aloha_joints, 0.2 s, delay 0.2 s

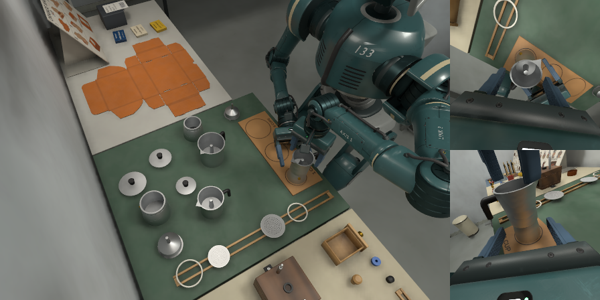R joints -4 26 -54 123 -148 25 -21, 273 90 833, 36 90 -26, 93 -37 0, 86. L joints 103 40 -107 138 90 -77 -67, 284 121 922, 0 -1 -100, 30 -95 0, 79. Torso joints 372. Base. Camera 750 447 1674, -28 -50 -82, -87 49 0
[1.798, 0.705, -1.869, 2.403, 1.579, -1.337, -1.161, 0.71, -0.071, 0.458, -0.942, 2.143, -2.575, 0.445, -0.371, 0.78, 0.372, 0.000, 0.000, 0.000]

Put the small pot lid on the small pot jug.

[1.856, 0.805, -1.826, 2.340, 1.681, -1.396, -1.038, 0.63, 0.028, 0.499, -0.833, 2.434, -2.629, 0.847, -0.318, 0.40, 0.372, 0.000, 0.000, 0.000]
